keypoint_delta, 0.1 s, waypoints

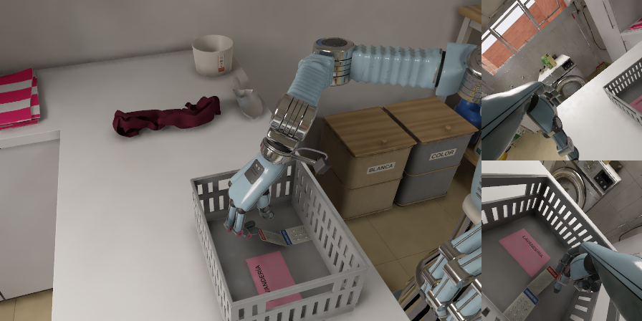R 42 641 573, 38 89 24, -81 45 -38, 25, tips 16 68 126, 25 110 127, 7 110 127, -9 63 72, -21 60 63. L 251 348 236, 0 100 0, 95 0 30, 108, tips 16 -23 126, 25 -155 127, 6 -155 127, -11 -156 122, -28 -156 103. Camera 1523, 0 64 77, 100 0 0

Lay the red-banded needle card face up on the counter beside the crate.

R493502497512490503521491509t500500501i500499501m500500500r500500500l501500500 L500500500500500500500499500
